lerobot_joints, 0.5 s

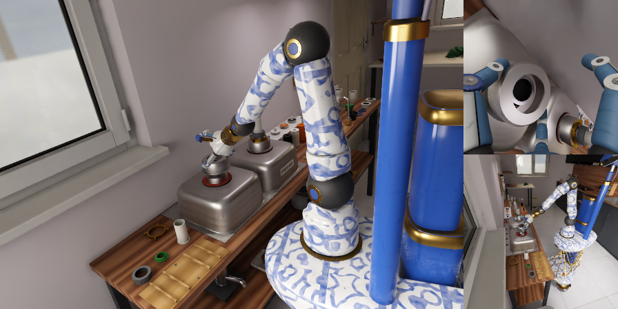R joints 38 3 12 136 4 -12 56, 500 -225 224, 71 -36 -61, -13 -91 39, 111, tips 0 -58 149, 61 35 146, -52 34 147. Torso joints 468. Base. Camera -7 677 688, 39 -82 -42, -92 -36 -14
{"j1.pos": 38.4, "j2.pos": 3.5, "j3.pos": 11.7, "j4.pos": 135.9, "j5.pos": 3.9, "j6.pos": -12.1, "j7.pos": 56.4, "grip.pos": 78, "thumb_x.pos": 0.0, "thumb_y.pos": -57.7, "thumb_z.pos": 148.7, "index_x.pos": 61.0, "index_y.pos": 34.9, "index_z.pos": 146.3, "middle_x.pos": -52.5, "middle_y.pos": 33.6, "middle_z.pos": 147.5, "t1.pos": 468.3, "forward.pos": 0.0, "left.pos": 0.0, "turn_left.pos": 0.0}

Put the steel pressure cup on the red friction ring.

{"j1.pos": 37.5, "j2.pos": 7.2, "j3.pos": 11.4, "j4.pos": 136.9, "j5.pos": 5.1, "j6.pos": -16.2, "j7.pos": 55.6, "grip.pos": 67, "thumb_x.pos": 0.0, "thumb_y.pos": -50.3, "thumb_z.pos": 148.8, "index_x.pos": 61.0, "index_y.pos": 34.8, "index_z.pos": 146.2, "middle_x.pos": -45.0, "middle_y.pos": 25.3, "middle_z.pos": 148.2, "t1.pos": 468.3, "forward.pos": 0.2, "left.pos": -0.3, "turn_left.pos": 0.0}
